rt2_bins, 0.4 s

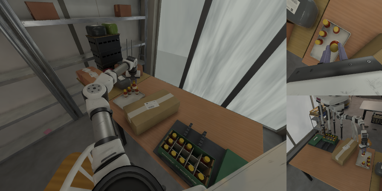R 945 -203 201, 31 -11 -94, -34 -94 -1, 24. Base. Head -21 41. Camera 249 -29 668, 70 -26 -66, -35 -94 0

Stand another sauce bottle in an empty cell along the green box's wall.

0 56 109 148 128 128 106 209 128 128 128 128 128
